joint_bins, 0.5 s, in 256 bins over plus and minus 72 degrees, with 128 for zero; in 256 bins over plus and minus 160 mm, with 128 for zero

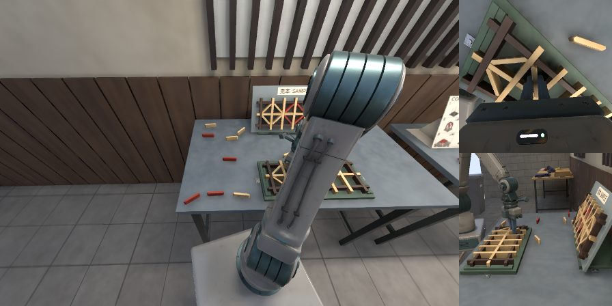R joints 43 16 -1 125 0 40 -73, 346 -269 47, 0 0 -100, 50 -87 0, 9. Torso joints 450. Base. Camera 0 128 622, 66 -19 -73, -28 -96 0

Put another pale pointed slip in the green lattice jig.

128 131 128 129 128 125 128 55 128 128 128 128
